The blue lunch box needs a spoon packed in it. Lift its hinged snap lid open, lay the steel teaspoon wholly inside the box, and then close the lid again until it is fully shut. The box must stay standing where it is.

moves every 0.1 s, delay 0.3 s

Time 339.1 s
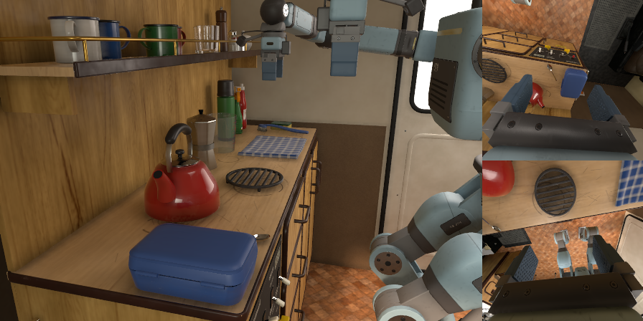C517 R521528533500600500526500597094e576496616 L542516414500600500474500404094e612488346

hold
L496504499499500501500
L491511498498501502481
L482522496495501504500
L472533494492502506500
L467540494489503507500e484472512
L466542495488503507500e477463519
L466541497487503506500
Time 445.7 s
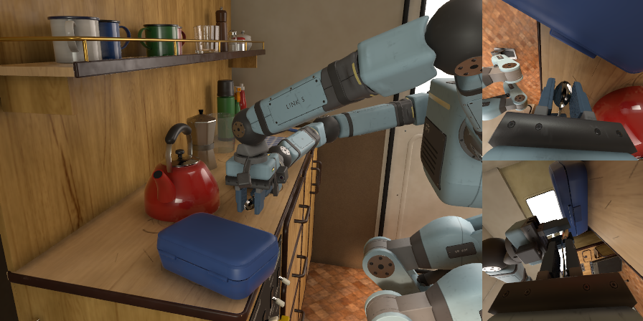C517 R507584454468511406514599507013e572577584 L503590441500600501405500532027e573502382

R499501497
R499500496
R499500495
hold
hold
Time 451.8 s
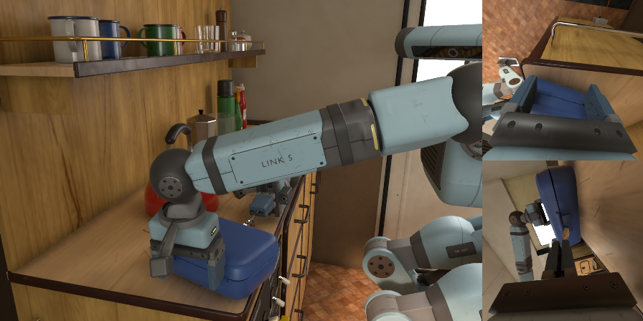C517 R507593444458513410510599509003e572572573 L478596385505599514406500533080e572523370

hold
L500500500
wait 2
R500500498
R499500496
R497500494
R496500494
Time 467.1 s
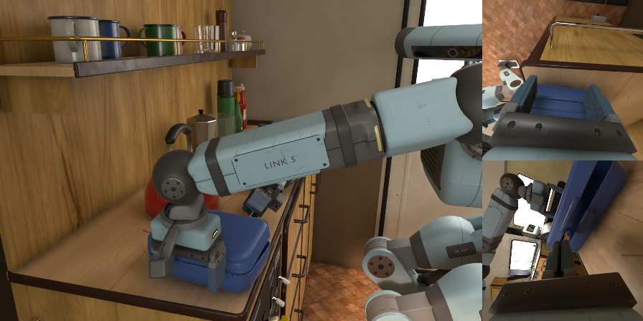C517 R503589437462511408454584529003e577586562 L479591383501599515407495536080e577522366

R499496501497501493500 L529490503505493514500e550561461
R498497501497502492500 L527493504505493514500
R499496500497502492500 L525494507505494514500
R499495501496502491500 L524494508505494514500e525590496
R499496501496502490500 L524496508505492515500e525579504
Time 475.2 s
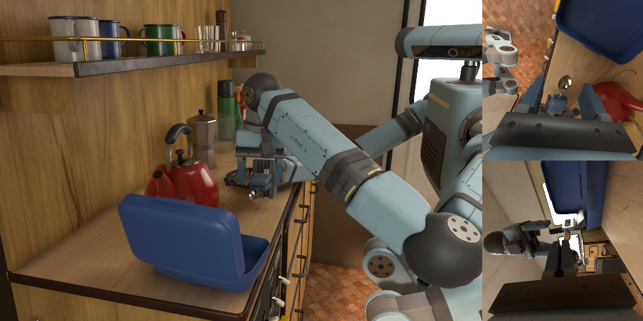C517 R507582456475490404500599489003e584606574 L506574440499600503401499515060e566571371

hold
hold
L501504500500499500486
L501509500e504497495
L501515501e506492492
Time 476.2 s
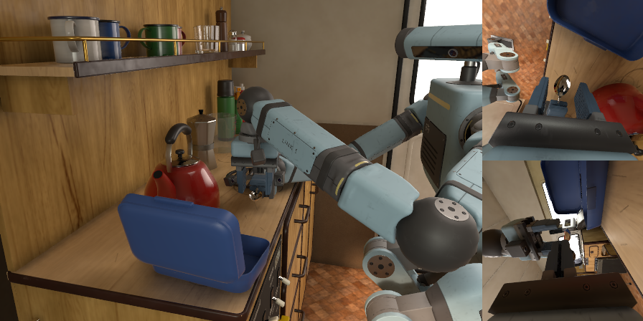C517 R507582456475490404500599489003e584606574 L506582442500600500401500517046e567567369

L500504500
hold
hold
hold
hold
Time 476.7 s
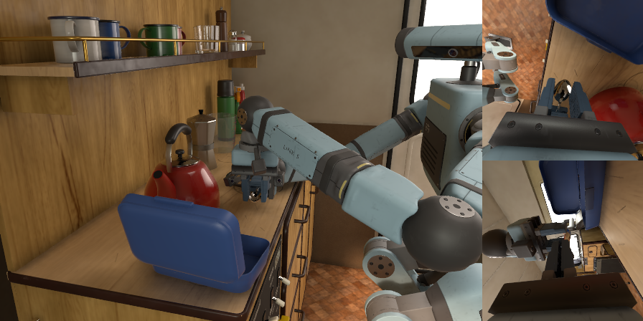C517 R507583456475491404500600491003e583606575 L506584443500600501401500516027e567566368

hold
hold
R501498500498500500523
hold
hold
R500502499
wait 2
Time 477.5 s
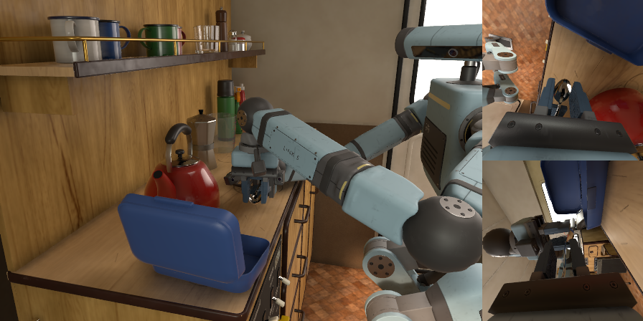C517 R508582456475490404500599490026e584606575 L506585442500600500401500516027e568566368

hold
hold
R501502503
R503503509 L500499500
R504504516 L499499495
R506503521 L498500488
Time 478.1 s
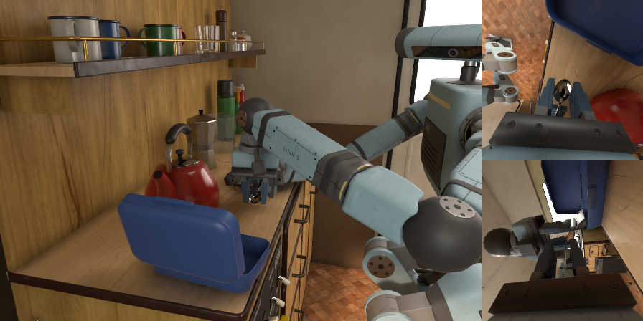C517 R508582457475490404500599489026e584607575 L506585442500600500401500516027e567566368

R507502524 L497500482500499500500
R509501524501501500500 L496499478500497500500
R511497524503503498514 L495500477500492500500
R516490522506506496500 L494501480500485500500
R520486518507507495500 L494500483500481500500
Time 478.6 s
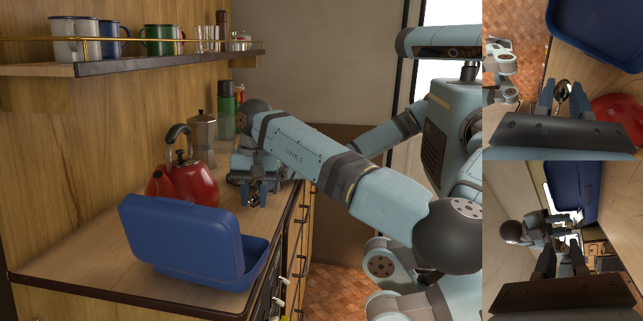C517 R511583468474490404500600490026e585609588 L505585435500600501401500514027e571566365

R518488514505506496500 L495500487500483500500
R514491511504504497500 L495501489500486500500
R512492510505504497500 L496501491500487500500
R511492511505505496500 L496500490500485500500
R509492511505505497500e502437500 L495501486500480500500
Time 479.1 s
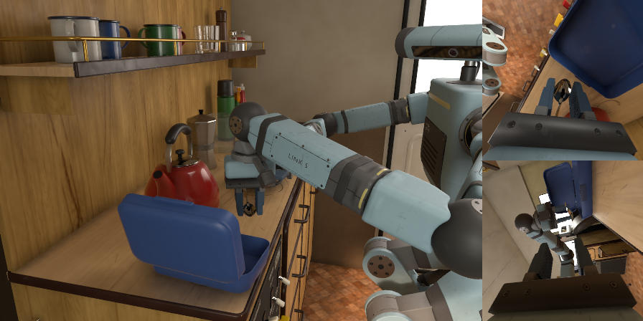C517 R520578477463502407506600499040e575570613 L502585426500600501401500484027e575565362

R507495508504504498500e504459500 L492502483500476500500
R504497504e502479498 L491501482499473500500
Re501493500 L492501481499472500500
L493503483500473500500
L493507486500473500500
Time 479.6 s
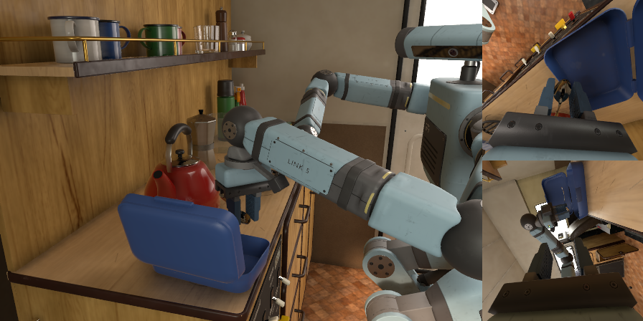C517 R525574482457510410511599505040e575538614 L498586418500600500416500446027e577564361

L494511489500473500500
L495514492500475500500
L496512495500481500500
L498507497500489500500
L499503499500495500500
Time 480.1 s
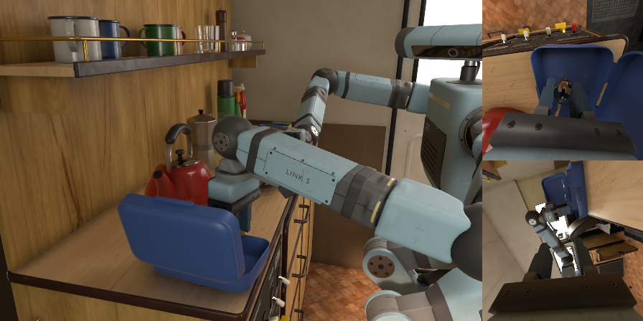C517 R525574482457510410511599506040e575538614 L495591411500600500453500412027e578565360

hold
hold
L500506500
L500513500
L500520500
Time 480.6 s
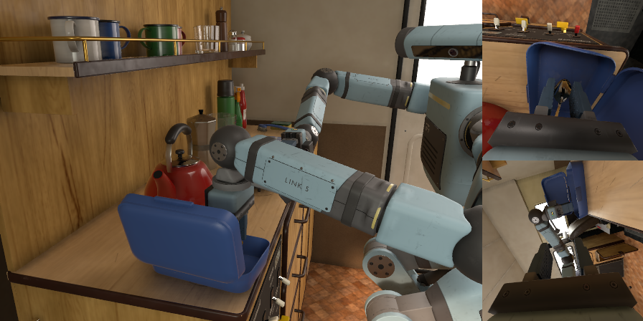C517 R525574482457510410511599506040e575538614 L494593410500600500463500407027e578566360

L500523500e503501498
L500520500
L500514500
R500500500 L501510500
L500506500
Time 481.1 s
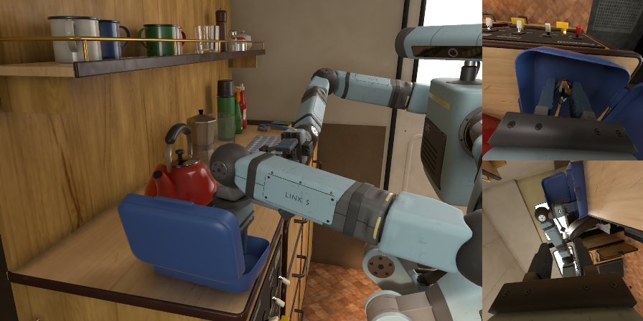C517 R525574482457510410511599506040e575538614 L494603410500600501463500407027e580567359

L500505500
R499501500500500499500
hold
hold
hold
L500505500500500499519
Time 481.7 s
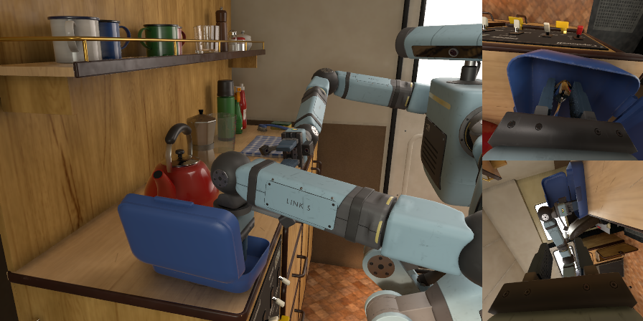C517 R525574482457510410512599506040e575538614 L494604410499600501463500407027e580567359

L500504500
hold
hold
R501499500
L500496500
L501492500
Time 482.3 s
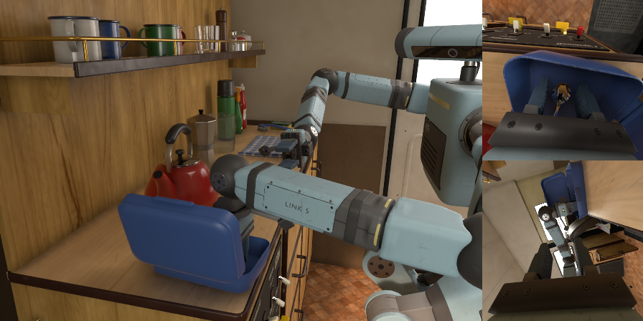C517 R525574482457510410512599506040e575538614 L494606410500600501463501407046e580568359

L502482500
R500500500 L503473499
L503467498
L503467498
L503474499
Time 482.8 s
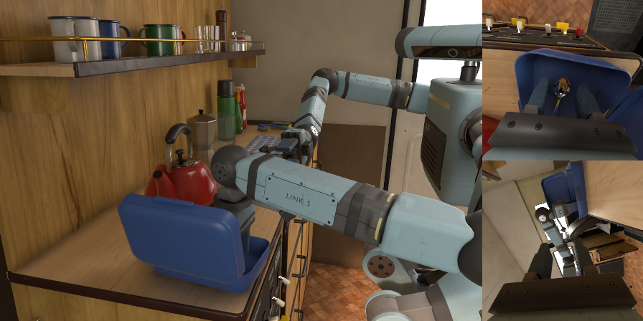C517 R525574482457510410512599506040e575538614 L495598410500600501463501407046e580566359

L502484499
L500493500
L500499500
hold
hold
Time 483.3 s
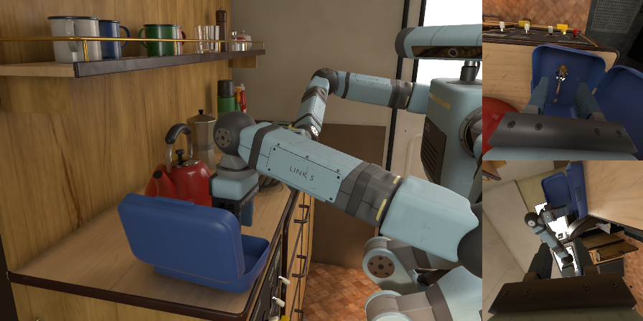C517 R525574482457510410512599506040e575538614 L496586409500600501463501407046e579564359

L500500500
hold
hold
L502497498502500503514
L505494496504499507500
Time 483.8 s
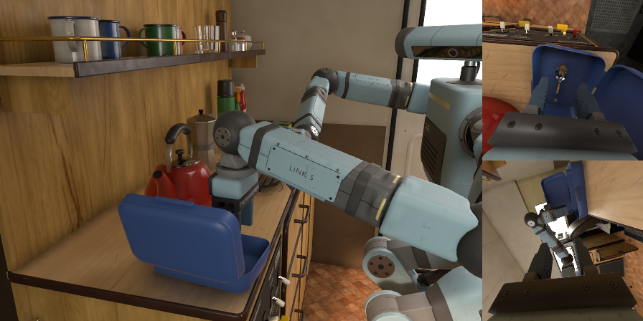C517 R525574482457510410512599506040e575538614 L496586409500600501463501407046e579564359

L511488491507498512500
L515483489511498517500
L518478486513497521500
L519476485514497522500
L519476485514497522500
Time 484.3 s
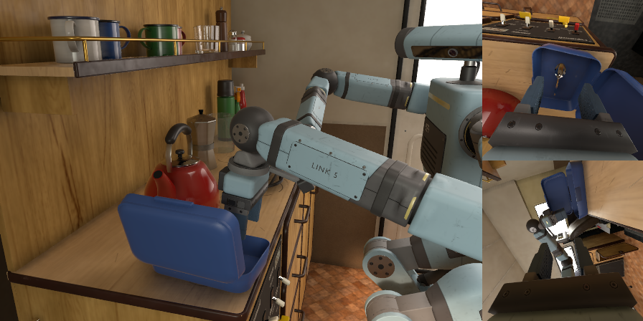C517 R525574482457510410512599506040e575538614 L500581406482598511465504407060e592559351

L517478484514497522500e563471486
L512482480514498522500
L506486476514498522500
L502490473514497521500
L499491471513497521500
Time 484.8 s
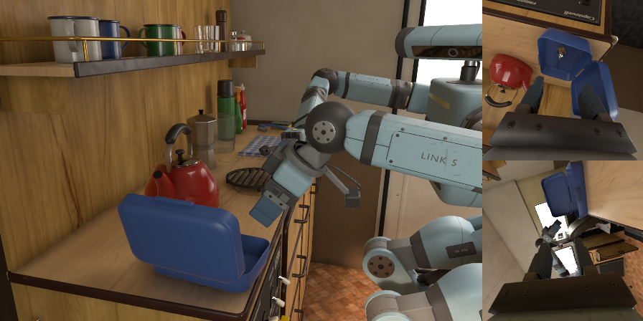C517 R525574482457510410512599506040e575538614 L510569397443576532466513407060e626544342

L494493470512497519500
L489495470510497516500
L484499473508498511500
L481501478506499507500
L483501485503499504500
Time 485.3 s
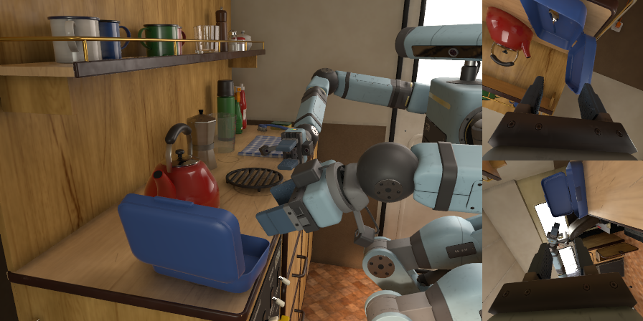C517 R525574482457510410512599506040e575538614 L508565381419542541465522409060e643545341

L489501491
L495501496500500501500
L499500499
hold
hold
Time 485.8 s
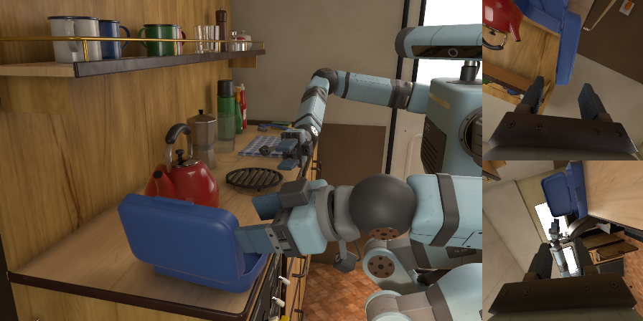C517 R525574482457510410512599506040e575538614 L501565374416533543464524410060e639551341

L497501502
L492503504
L486506507
L483507510500500500484
L484506512498500501500
L489504512495500502500
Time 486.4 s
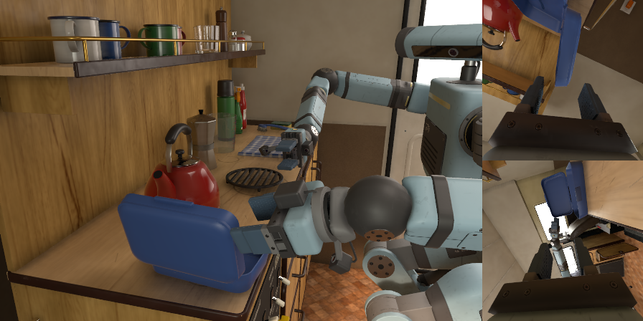C517 R525574482457510410512599506040e575538614 L499566375416533543464524410060e635551341

L496500513490500503500
L502498514486500505500
L507497517483500507500
L509497520481500508500
L508499521480500509500
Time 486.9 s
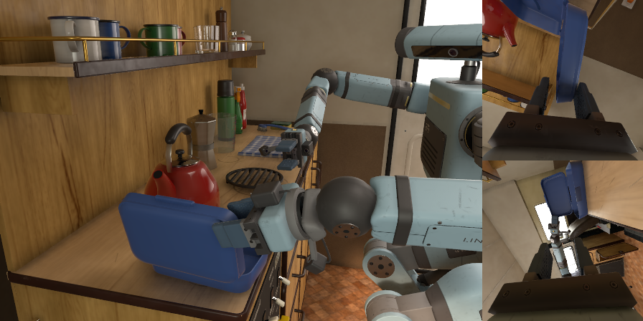C517 R525574482457510410512599506040e575538614 L493568382415534539463512408044e630548341

L507501519481500508500
L508503518480500508500e500512499
L509505520478500509500e498517499
L509507522477500510500e495513500
L508509522476500510500
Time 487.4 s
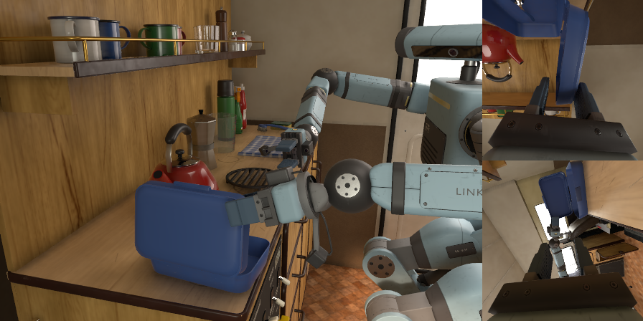C517 R525574482457510410512599506040e575538614 L497568392410533527464474410044e631546341

L508511520476500510500
L508514519476500510500
L507516518476500510500
L506518516476500510500
L507519514477500510500
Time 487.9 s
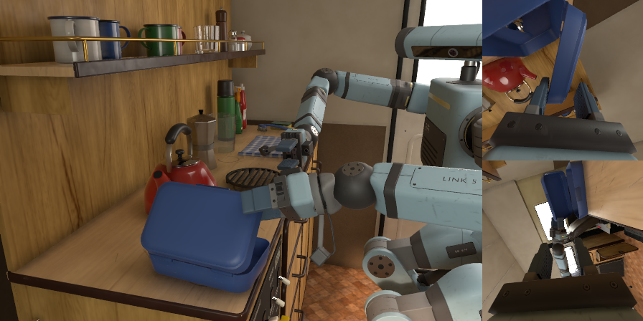C517 R525574482457510410512599506040e575538614 L502573404404525513473432432044e627551341

L507519512478500509500
L508516510481500508500
L508513507486500506500
L509508504491500504500
L512504501495500502500
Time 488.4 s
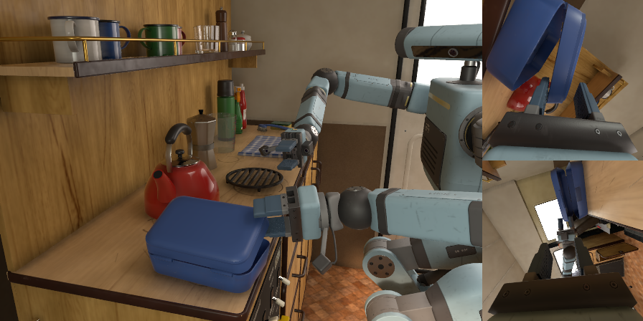C517 R525574482457510410512599506040e575538614 L506583412401512505488406468044e620552342

L514501500497500501500
L515499499499500499500
L513496499499501495500
L509492500497503490500
L505488501495505485500
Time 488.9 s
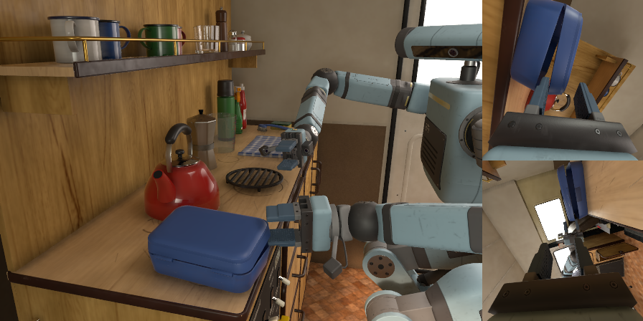C517 R525574482457510410512599506040e575538614 L512586414400507504493402481044e623551342

L501485501494506481500
L499485502494506480500
L496487503493506480500
L492490503493506479500
L488493504493507477500
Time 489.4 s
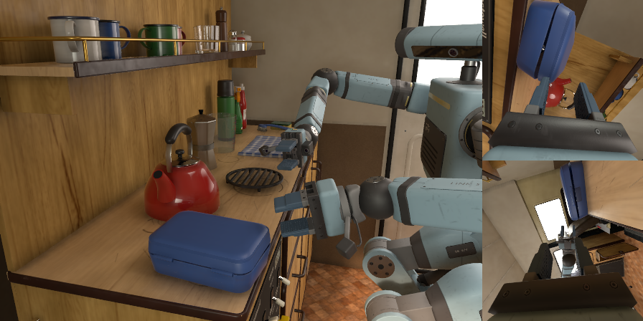C517 R525574482457510410512599506040e575538614 L515580414406532509467406490044e630546341

L484497506493508476500
L481499507492508475500
L479499506492508474500
L478500506492508474500
L478502507491508474500
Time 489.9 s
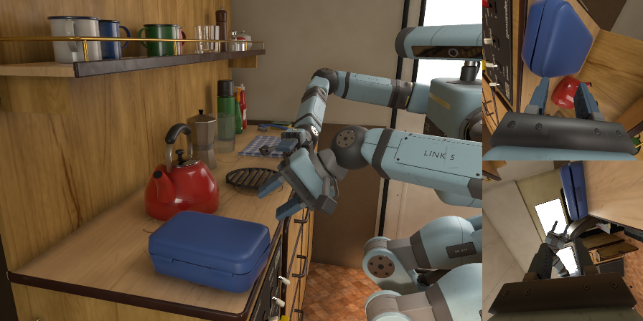C517 R525574482457510410512599506040e575538614 L509576416429570513431428508044e613550343

L476506508491508474500e440518530
L472510508491507474500
L473513507492506477500
L477516506493505481500
L485514503495504488500
